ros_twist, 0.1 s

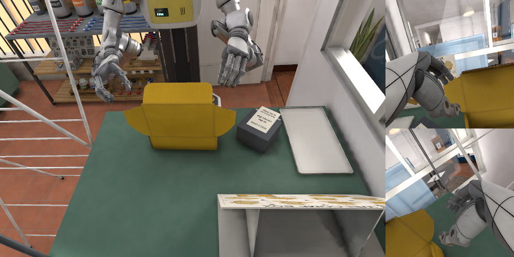R 682 -137 196, 67 58 -47, 66 -75 1, 51, tips 13 17 134, 25 84 135, 7 85 136, -12 85 132. L 696 219 238, 54 -38 -75, -84 -20 -50, 52, tips 13 -16 134, 25 -85 135, 7 -85 135, -11 -85 131. Base. Camera 1301 173 690, -66 -7 -75, -3 100 -7

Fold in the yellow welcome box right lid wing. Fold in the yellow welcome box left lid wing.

right_twist: {linear: {x: 0.121, y: 0.017, z: -0.008}, angular: {x: -0.01, y: 0.03, z: 0.41}}
right_gripper: {position: 0.052}
right_thumb: {thumb_x: 0.000, thumb_y: 0.000, thumb_z: 0.000}
right_index: {index_x: 0.000, index_y: 0.000, index_z: 0.000}
right_middle: {middle_x: 0.000, middle_y: 0.000, middle_z: 0.000}
right_ring: {ring_x: 0.000, ring_y: 0.000, ring_z: 0.000}
left_twist: {linear: {x: 0.049, y: 0.107, z: -0.038}, angular: {x: -0.87, y: 0.41, z: 0.12}}
left_gripper: {position: 0.052}
left_thumb: {thumb_x: 0.000, thumb_y: 0.000, thumb_z: 0.000}
left_index: {index_x: 0.000, index_y: 0.000, index_z: 0.000}
left_middle: {middle_x: 0.000, middle_y: 0.000, middle_z: 0.000}
left_ring: {ring_x: 0.000, ring_y: 0.000, ring_z: 0.000}
cmd_vel: {linear: {x: 0.000, y: 0.000}, angular: {z: 0.00}}
